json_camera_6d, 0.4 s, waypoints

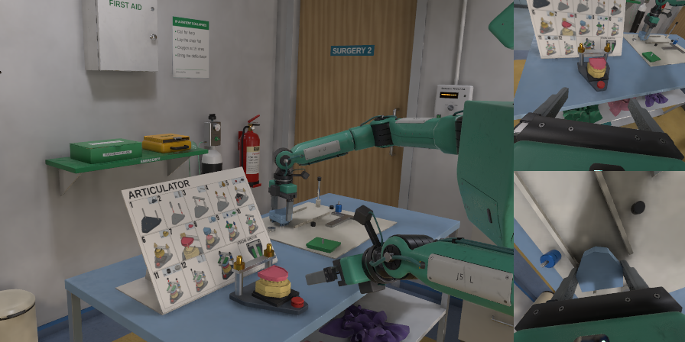R 90 159 1675, -3 98 20, 56 19 -81, 75. L 158 205 912, -43 32 84, 88 -7 47, 110. Base. Camera 540, 3 -98 -21
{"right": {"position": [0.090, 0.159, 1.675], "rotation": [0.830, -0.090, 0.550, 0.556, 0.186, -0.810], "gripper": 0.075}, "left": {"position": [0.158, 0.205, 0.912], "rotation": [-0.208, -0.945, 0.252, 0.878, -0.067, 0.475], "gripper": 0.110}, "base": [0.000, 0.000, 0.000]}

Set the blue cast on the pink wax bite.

{"right": {"position": [0.093, 0.124, 1.649], "rotation": [0.854, -0.084, 0.513, 0.519, 0.189, -0.834], "gripper": 0.066}, "left": {"position": [0.158, 0.205, 0.913], "rotation": [-0.208, -0.946, 0.250, 0.878, -0.068, 0.474], "gripper": 0.110}, "base": [0.000, 0.000, 0.000]}
